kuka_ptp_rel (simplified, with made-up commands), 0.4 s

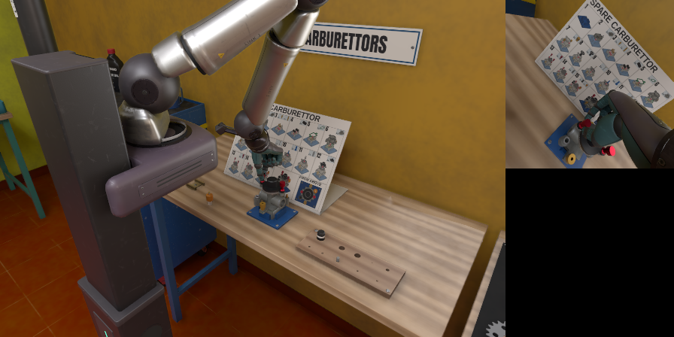R joints 45 60 28 135 -6 -38 -45, 390 -15 131, 0 0 -100, 97 25 0, 3, tips 13 33 124, 17 58 125, 7 45 69, -10 42 62, -22 40 56. Torso joints 912. Base. Camera -316 -592 657, 66 58 -48, 65 -76 -2

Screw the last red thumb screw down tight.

GRIP(10.0)
SET_thumb({thumb_x -2.9, thumb_y -17.3, thumb_z 4.2})
SET_index({index_x -3.0, index_y 17.1, index_z 4.1})
